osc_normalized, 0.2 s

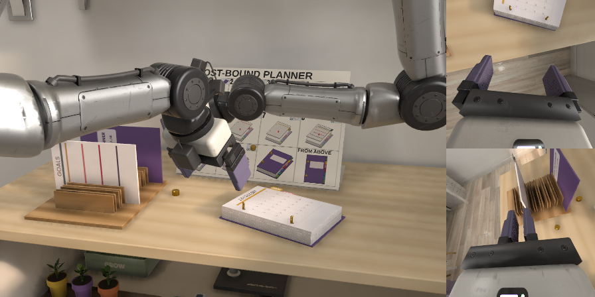R 292 80 949, 44 82 -37, 83 -53 -18, 13. L 60 46 926, 34 -40 -85, -77 -64 0, 94. Base. Camera -636 216 1184, 92 -25 -29, -26 -96 -1

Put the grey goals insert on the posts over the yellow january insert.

[0.083, 0.166, -0.084, -0.100, -0.115, 0.040, 0.73, 0.000, 0.000, 0.000, 0.000, 0.000, 0.000, -1.00, 0.000, 0.000, 0.000]
